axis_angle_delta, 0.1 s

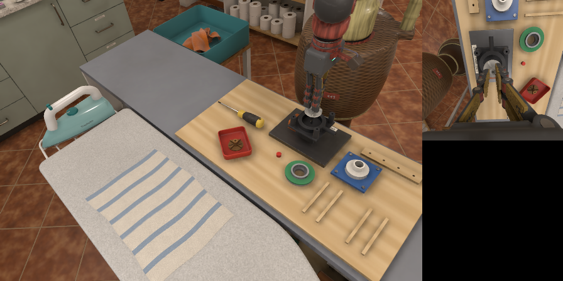R 526 -27 161, -1 -1 -100, 93 -37 -1, 13. Camera 1192 33 747, -56 -35 -75, -41 90 -12

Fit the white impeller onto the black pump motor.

position: 0.2 0.3 -1.5; rotation: 0.89 -0.45 -0.08 0.6; gripper: 0.8
